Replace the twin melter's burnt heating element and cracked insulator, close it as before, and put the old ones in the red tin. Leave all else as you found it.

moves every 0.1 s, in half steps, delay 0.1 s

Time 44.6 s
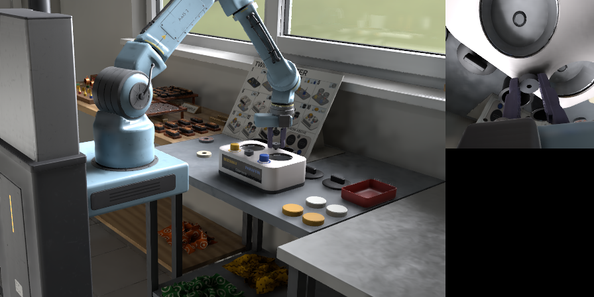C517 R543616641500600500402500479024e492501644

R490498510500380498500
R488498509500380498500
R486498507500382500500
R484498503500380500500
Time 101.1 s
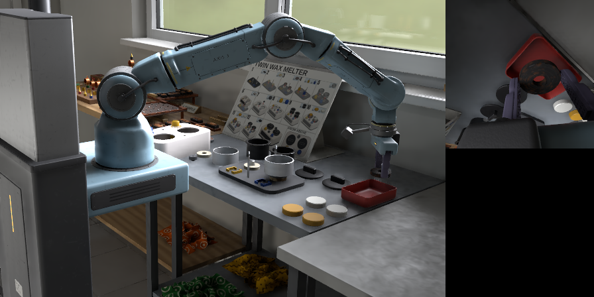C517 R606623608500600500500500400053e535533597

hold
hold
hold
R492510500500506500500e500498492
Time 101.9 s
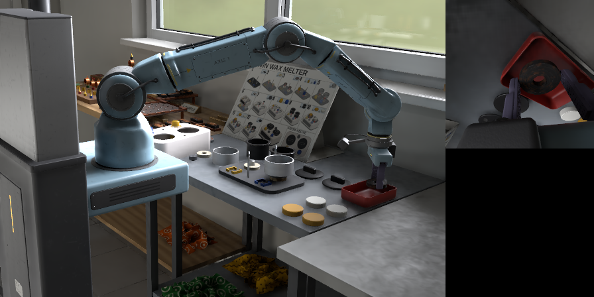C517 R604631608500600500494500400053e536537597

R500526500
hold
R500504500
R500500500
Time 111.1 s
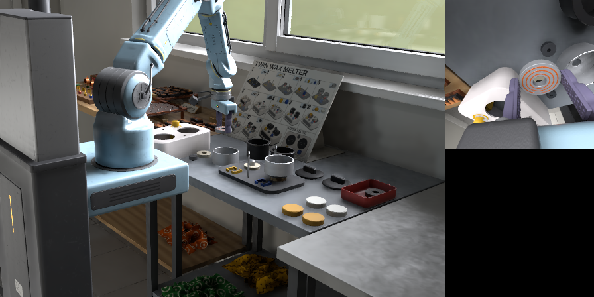C517 R500619696500600500546500411053e481502653

R542500404500488500500
R542500406498488500500
R540498406498488500500
R542498404500488500500
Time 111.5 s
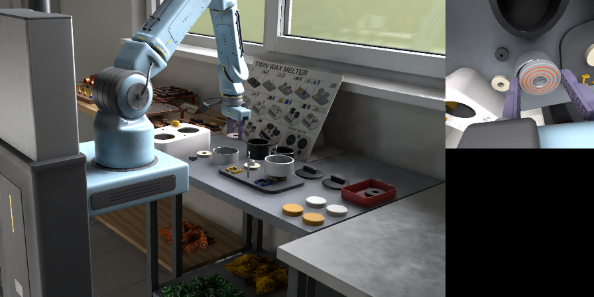C517 R509619675500600500554500416053e489497641

R540500406500488500500
R538504412500490498500
R533518426498492498500
R524534447498494500500
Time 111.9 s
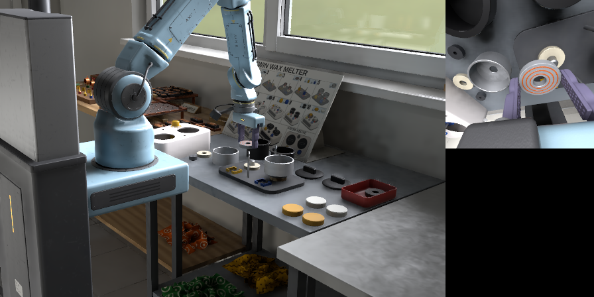C517 R517619656500600500560500420053e496494629

R511538473
R504530490
R502518498
hold
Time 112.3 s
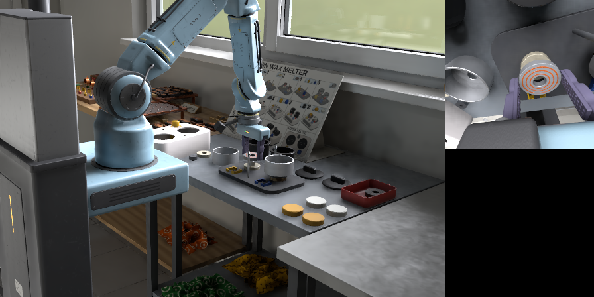C517 R519627650500600500562500422053e502499629

R500500500
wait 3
R500502502
R500506502
R500510500
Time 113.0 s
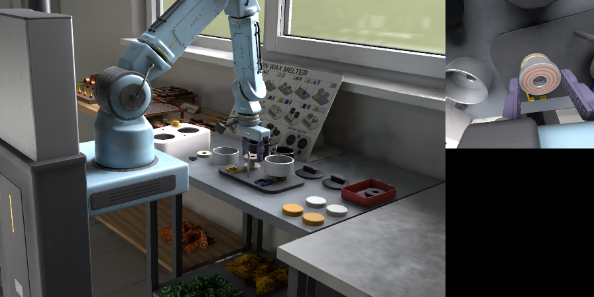C517 R519627650500600500562500422053e502499629

R500510500
R500510500
R500512500
R500512500
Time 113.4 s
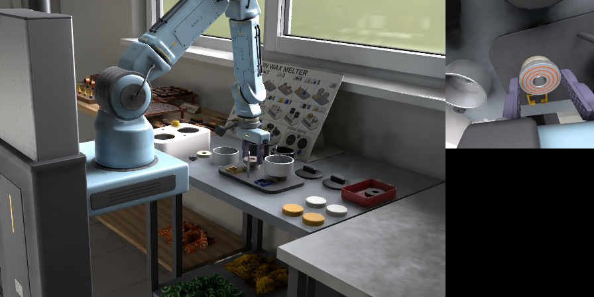C517 R519629650500600500562500422053e503501631

R500510500
R500506500
hold
hold
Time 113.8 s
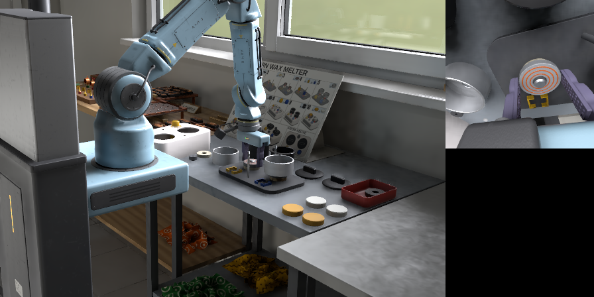C517 R519631650500600500562500422053e504502632

R500500500
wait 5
R500500500500500500510
R500500500500500500508
hold
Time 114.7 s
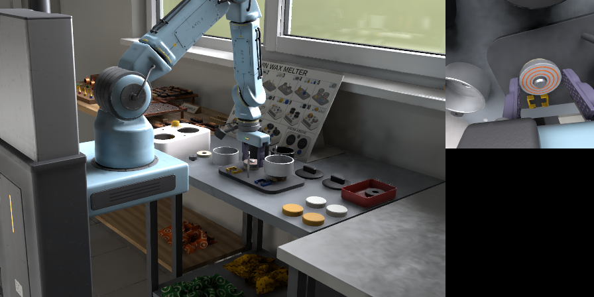C517 R519631650500600500562500422060e504502632

R500496500
R498482502
R496464506500500500460
R485450517500500500460
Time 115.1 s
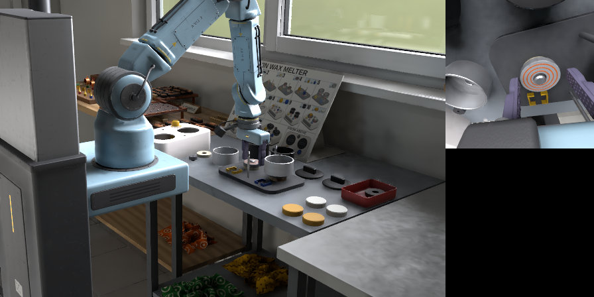C517 R519628651500600500562500422059e503501631

R472446533500500500460
R451464556
R439486573
R430500583
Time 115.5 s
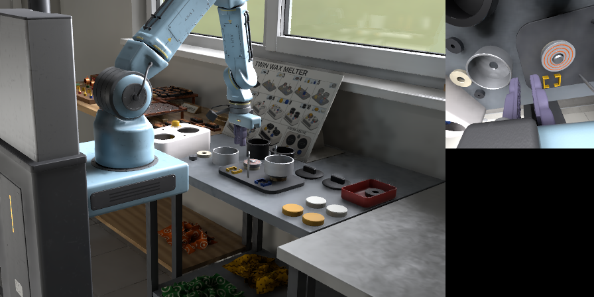C517 R511619660500600500562500422015e495494631

R432504581
R445514563
R462522544
R481518523
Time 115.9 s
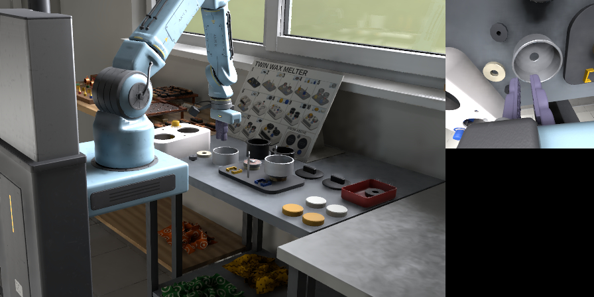C517 R498621675500600499562499422015e485495643

hold
hold
hold
R502520500
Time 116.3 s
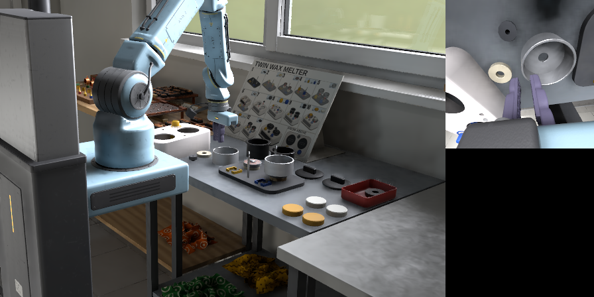C517 R497623677500600500562500422015e484497647

R504540498
R502548498
R500542498
R502524498
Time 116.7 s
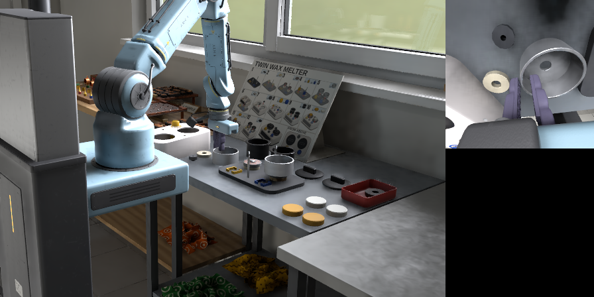C517 R497631677500600499562500422015e486502650

R504508498
R502500498
hold
R500500500500500500486
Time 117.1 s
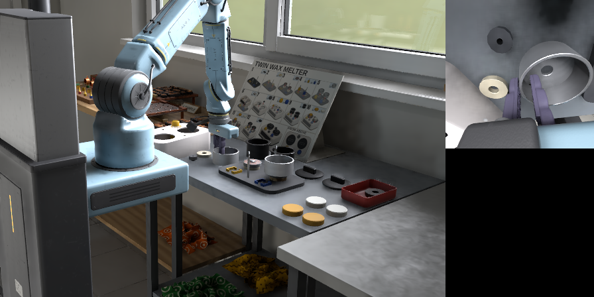C517 R498633677500600500562500422015e487505652

hold
hold
hold
hold
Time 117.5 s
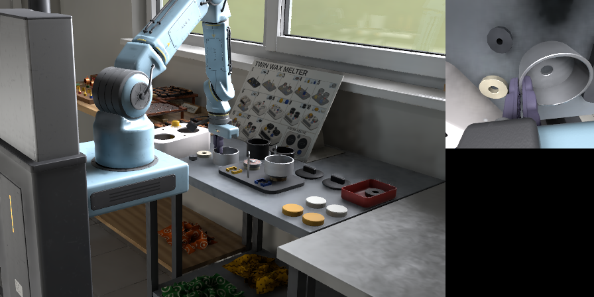C517 R498633677500600500562500422004e487505652

hold
hold
R500500498
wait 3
R504474496
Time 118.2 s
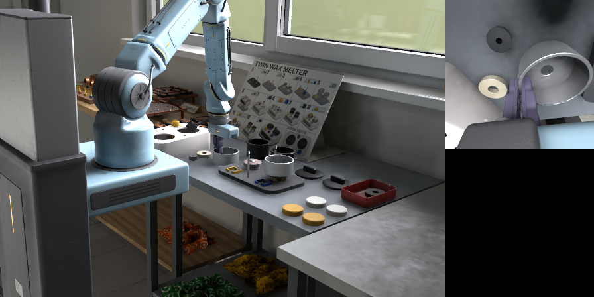C517 R498633676500600500562500422003e487505652

R511450487
R532438462
R551438440
R561442427
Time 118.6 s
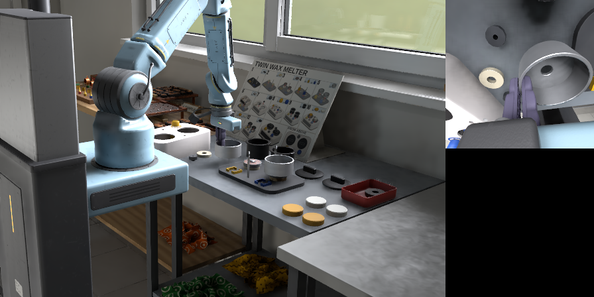C517 R502623671500600500562500422003e489495640

R561452427
R555486435
R546518448
R527536469
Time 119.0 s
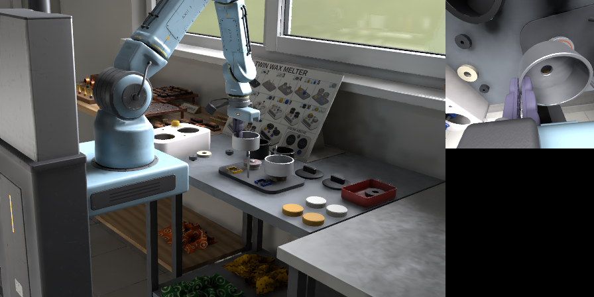C517 R513616657500600500562500422003e493491628

R509536488
R502522498500500498500
hold
hold
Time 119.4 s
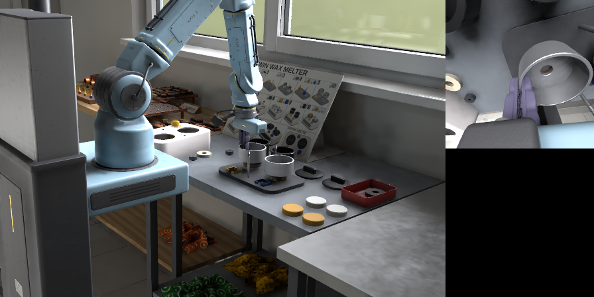C517 R517623653500600500562500422003e498495629

R500500500
R500504500
R500508500
R500510500
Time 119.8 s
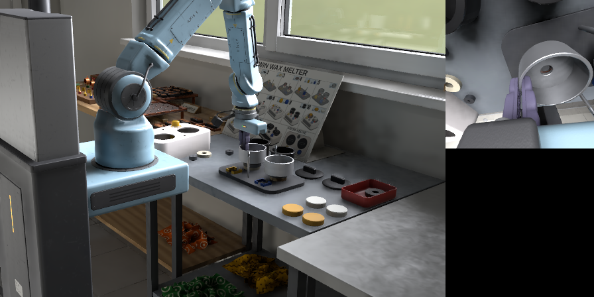C517 R517623653500600500562500422003e498496630

R500508500
hold
hold
R500500500500500500510
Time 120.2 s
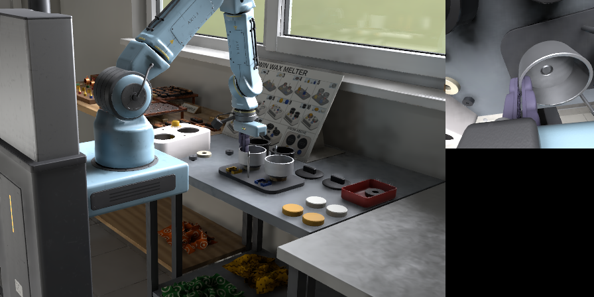C517 R517624653500600500562500422003e499497631

R500500500500500500506
hold
hold
hold
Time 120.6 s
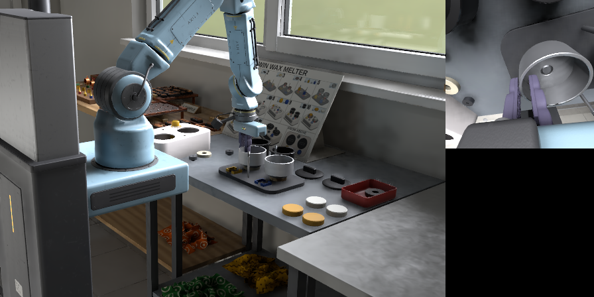C517 R517624653500600500562500422012e499497631

hold
R500494500
R498472502
R500450500500500500503
R507442488500500500503
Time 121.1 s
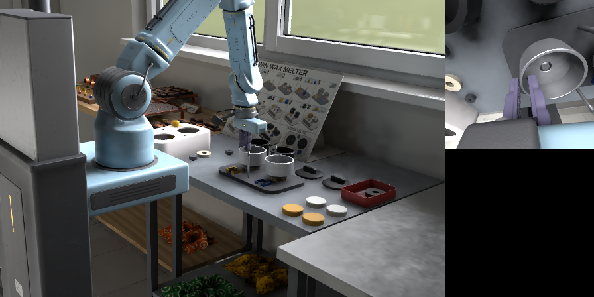C517 R517619653500600500562500422012e496493628

R523446471
R538466452e513480437
R551486438e527494437
R559500431e531504442
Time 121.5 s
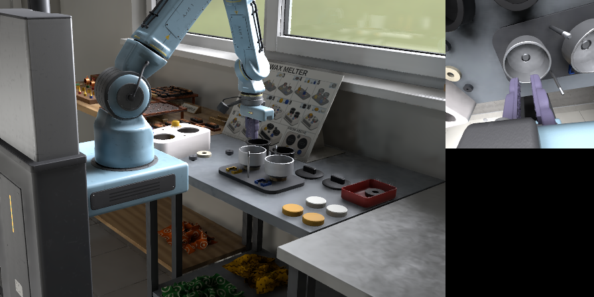C517 R523611646500600500562500422015e496488618

R555506433e530508451
R542516448e528512467
R528522465e525516483
R513516483e516510495
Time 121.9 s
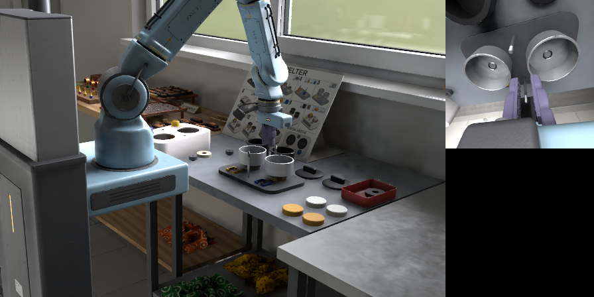C517 R533613633500600500562500422015e503490608

Re504502500
hold
hold
R500520502
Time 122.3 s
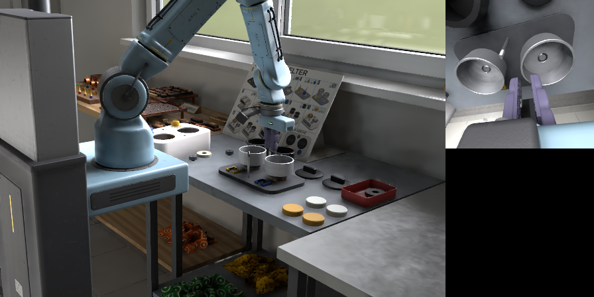C517 R534615632500600500562500422015e505491607

R500540502
R500548502
R500540498
R502526498
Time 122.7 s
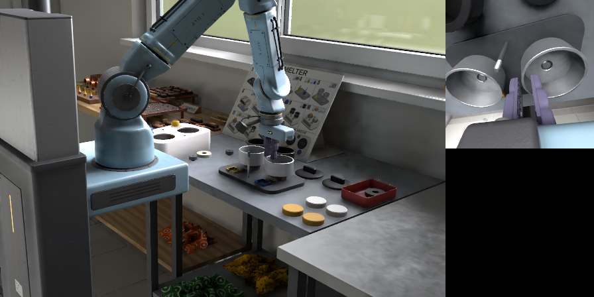C517 R534623632500600500562500422015e509497611

R504510496
hold
hold
R500500500500500500485
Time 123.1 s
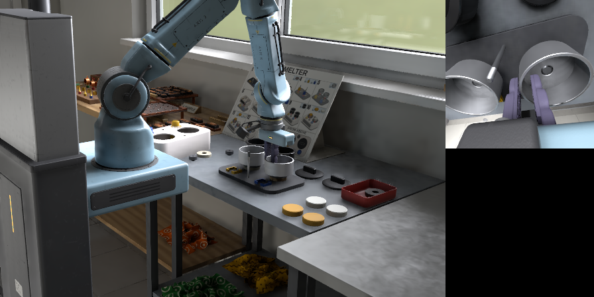C517 R534625631500600500562500422015e510498612

hold
hold
hold
hold
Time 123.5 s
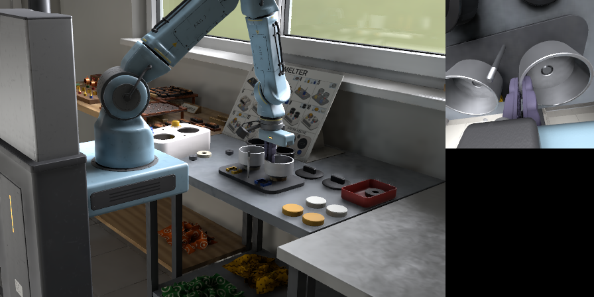C517 R534625631500600500562500422004e510498612

hold
hold
hold
R500488500
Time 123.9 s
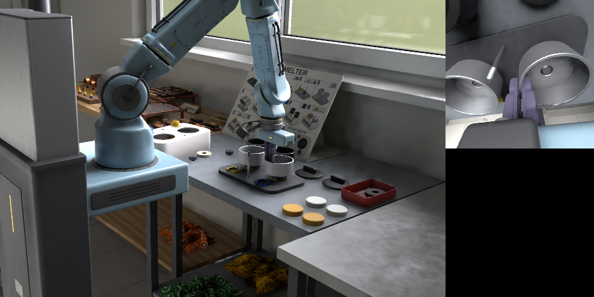C517 R534625631500600500562500422003e510498612

R500474500
R500456500
R498442502
R487436517
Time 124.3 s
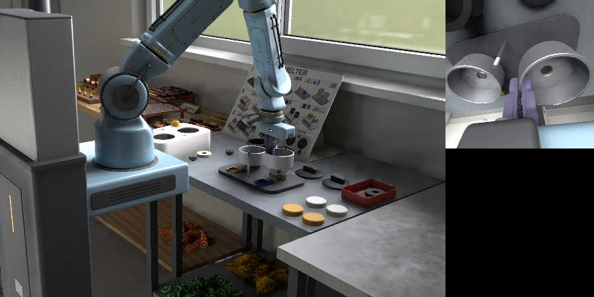C517 R534616632500600500562500422003e506492608

R472440533
R453464558
R437488575
R430504585
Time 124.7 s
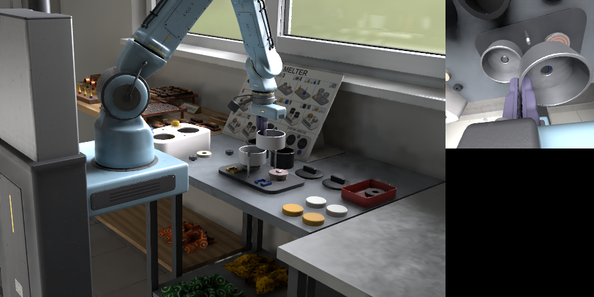C517 R527608641500600500562500422003e498487610

R428508587
R428514587
R428518585
R430520583
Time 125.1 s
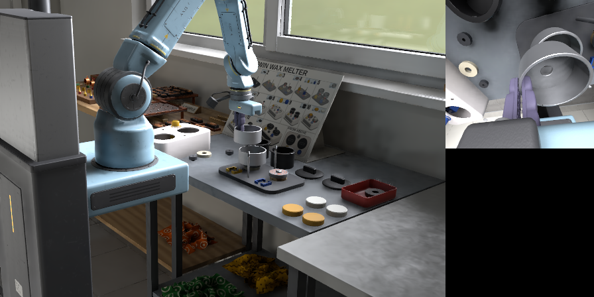C517 R511610660500600500562500422003e491487624

R436524579
R451544558
R470566537
R483576521
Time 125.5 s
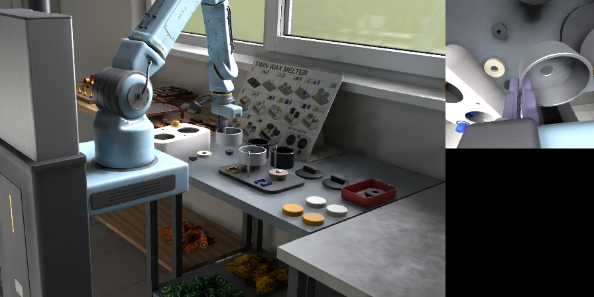C517 R499621675500600500562500422003e485496643

R492570510
R498554504
R500534500
R500514498
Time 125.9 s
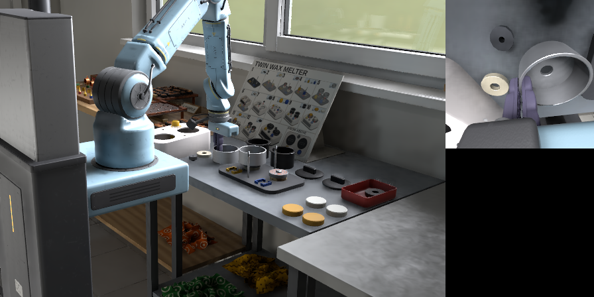C517 R498632677500600500562500422003e487503651

hold
R500500500
hold
hold
R500502500
R500504500
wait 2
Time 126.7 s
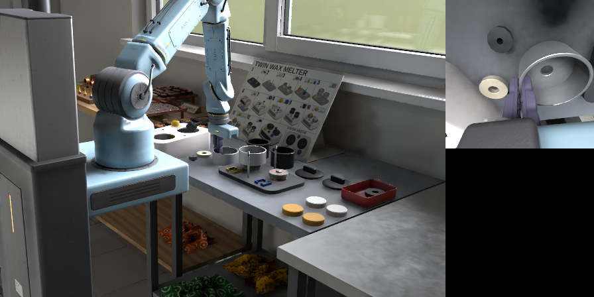C517 R498633677500600500562500422003e487505652

R500504500500500500510
R500502500500500500505
hold
R498494500
R498472502
